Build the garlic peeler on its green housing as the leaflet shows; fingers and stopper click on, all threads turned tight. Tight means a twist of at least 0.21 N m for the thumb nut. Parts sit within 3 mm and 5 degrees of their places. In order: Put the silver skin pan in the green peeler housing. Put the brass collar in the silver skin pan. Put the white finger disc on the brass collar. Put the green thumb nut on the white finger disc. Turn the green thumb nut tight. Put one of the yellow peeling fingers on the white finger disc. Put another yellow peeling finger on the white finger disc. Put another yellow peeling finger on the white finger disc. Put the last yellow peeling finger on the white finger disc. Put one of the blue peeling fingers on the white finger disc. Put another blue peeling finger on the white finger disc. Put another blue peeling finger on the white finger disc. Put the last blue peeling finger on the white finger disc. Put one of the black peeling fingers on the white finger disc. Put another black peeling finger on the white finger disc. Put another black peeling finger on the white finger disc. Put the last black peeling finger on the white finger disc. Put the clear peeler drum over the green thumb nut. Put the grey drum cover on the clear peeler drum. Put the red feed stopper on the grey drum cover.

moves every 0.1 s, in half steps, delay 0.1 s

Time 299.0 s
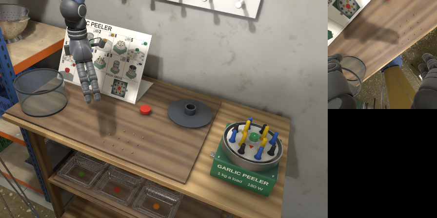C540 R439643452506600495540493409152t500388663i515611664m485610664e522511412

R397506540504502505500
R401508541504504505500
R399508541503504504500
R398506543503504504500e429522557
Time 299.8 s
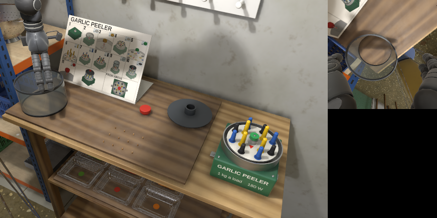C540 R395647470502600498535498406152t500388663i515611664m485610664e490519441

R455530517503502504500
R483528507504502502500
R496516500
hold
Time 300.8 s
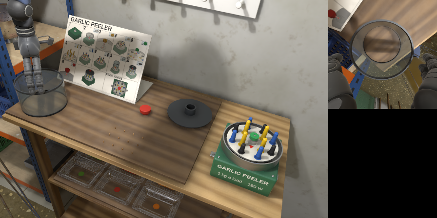C540 R387653474500600500533500406152t500388663i515611664m485610664e481526445

R502500496
hold
hold
hold
R496510503
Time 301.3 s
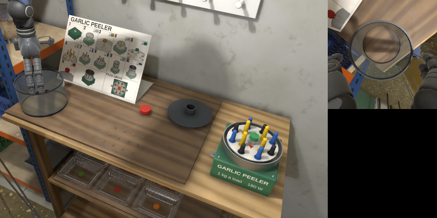C540 R387653474500600500533500406152t500388663i515611664m485610664e482526445

R497522505
R498526504
R498522499
R497512496
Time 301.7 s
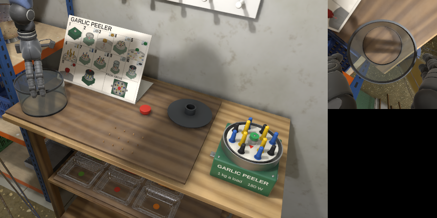C540 R387657474500600500533500406152t500388663i515611664m485610664e481529445

hold
R498498499
Rt500503503i500496503m500497503
Rt500504504i500496504m500496504
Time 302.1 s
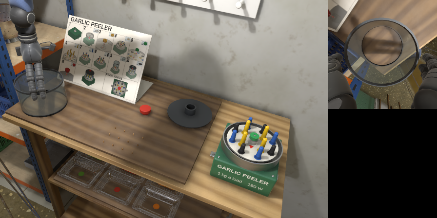C540 R387659474500600500533500406152t500388663i515611664m485610664e481530444

Rt500504504i500496504m500496504
Rt500506504i500495503m500494504
Rt500507505i500493505m500493505
Rt500507505m500493504
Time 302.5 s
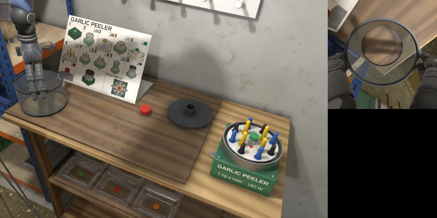C540 R387659474500600500533500406152t500394668i515605669m485605669e481530444

Rt500501500i500496503m500495503
Rt500500499i500495503m500499500
Rt500504502i500499500
Rt500514507i500493503m500493503
Rt500524512i500486506m500485507
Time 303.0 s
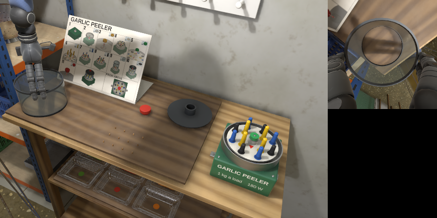C540 R387659474500600500533500406152t500395669i515601672m485601671e481530444

Rt500531512i500479508m500479508
Rt500529511m500478508
Rt500528510i500478508
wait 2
R500482500
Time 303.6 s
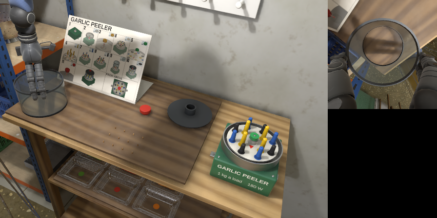C540 R387659474500600501533501406152t500399671i515600672m485600672e481530444

R506464497
R534452487
R566450474
R591458469
